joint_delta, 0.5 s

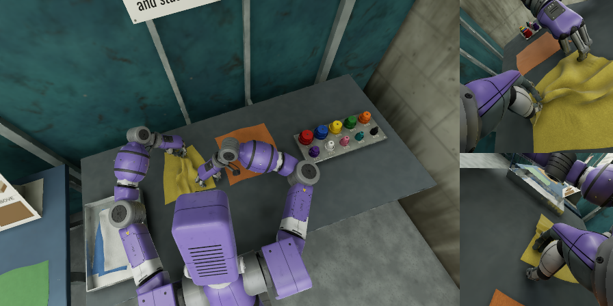R joints 126 42 -71 105 108 -73 -27, 501 -44 15, 0 1 -100, 0 100 1, 46, tips 15 17 125, 24 77 126, 6 79 126, -10 40 66. L joints 134 18 -75 45 114 -86 -60, 665 55 33, 0 0 -100, 0 100 0, 0, tips 19 -45 121, 23 -59 124, 3 -46 123, -10 -43 56. Torso joints 189. Base. Camera 91 -78 989, 46 -8 -88, -30 -95 -8

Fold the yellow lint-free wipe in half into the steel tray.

R497509501501503493493497t500500500i500498499m500497499r500500499 L500499500499500500500500t499487494i499506498m502507496r500501500 B500500500
